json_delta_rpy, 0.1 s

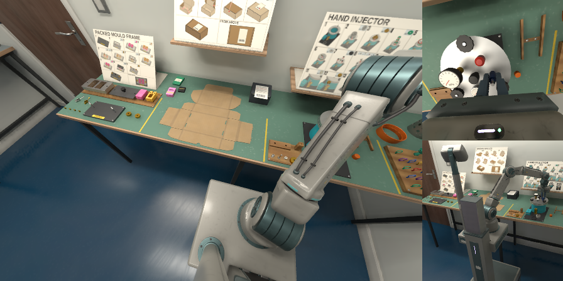R 543 -351 145, 1 0 -100, -9 -100 0, 15. Base. Camera -11 168 635, 51 14 -85, 26 -97 0

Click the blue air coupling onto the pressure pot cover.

{"arm": {"position": {"x": 0.1, "y": -0.1, "z": 4.8}, "grip": 0.07}}
